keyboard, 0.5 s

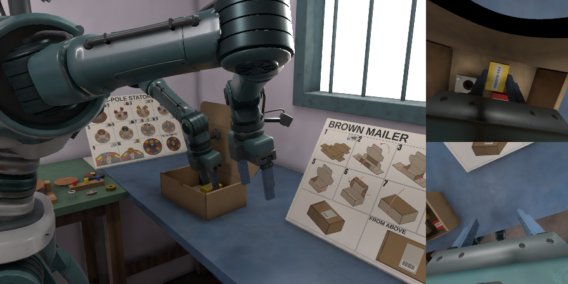R 91 289 721, 16 98 9, 45 1 -89, 84. L -13 404 1023, 20 96 18, 64 1 -77, 39. Base. Camera 451, 0 25 97, 100 2 0

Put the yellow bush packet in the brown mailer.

L> d4 f21 w4 z10
